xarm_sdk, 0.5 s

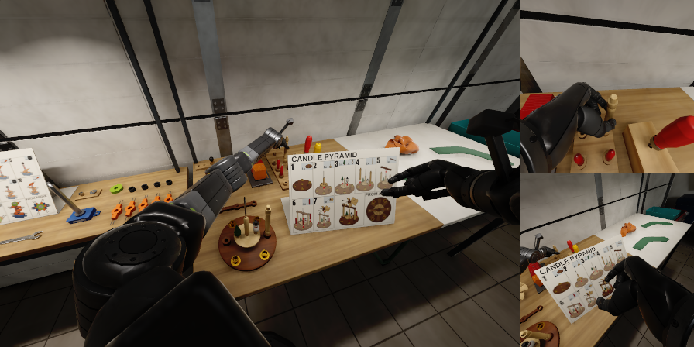R 462 48 334, 0 64 -77, 100 -1 0, 21, tips 15 21 124, 15 72 126, 6 44 75, -10 40 66, -21 39 59. L 733 527 121, 63 -24 -74, -36 -93 -1, 7, tips 15 -32 124, 15 -64 125, 6 -43 74, -10 -40 66, -21 -39 59. Base. Head 44 39. Camera 61 62 602, 55 54 -64, 70 -72 -1
right.set_servo_cartesian([462.1, 47.7, 333.9, -180.0, -39.9, 89.6])
right.set_gripper_position(190)
right.move_thumb(15.0, 21.1, 124.2)
right.move_index(15.5, 71.5, 125.7)
right.move_middle(6.3, 43.5, 74.6)
right.move_ring(-9.7, 40.1, 66.5)
right.move_little(-21.4, 39.2, 59.2)
left.set_servo_cartesian([733.4, 527.0, 120.7, -179.5, -42.5, -21.4])
left.set_gripper_position(59)
left.move_thumb(15.2, -32.1, 124.2)
left.move_index(15.0, -64.4, 125.2)
left.move_middle(6.0, -43.1, 73.7)
left.move_ring(-9.8, -40.5, 66.0)
left.move_little(-21.1, -39.5, 59.4)
base.move(0.0, 0.0, 0.0)
head.move(44.0, 39.0)

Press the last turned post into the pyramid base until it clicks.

right.set_servo_cartesian([461.9, 47.7, 333.9, -180.1, -39.9, 89.7])
right.set_gripper_position(194)
right.move_thumb(14.9, 21.2, 124.2)
right.move_index(15.3, 71.7, 125.7)
right.move_middle(6.3, 43.8, 74.4)
right.move_ring(-9.5, 40.3, 66.1)
right.move_little(-21.2, 39.2, 59.1)
left.set_servo_cartesian([732.8, 527.2, 176.4, -179.5, -42.5, -21.4])
left.set_gripper_position(0)
left.move_thumb(18.1, -62.3, 111.6)
left.move_index(20.6, -34.3, 112.6)
left.move_middle(6.0, -43.2, 70.8)
left.move_ring(-9.8, -40.5, 63.0)
left.move_little(-21.1, -39.5, 57.4)
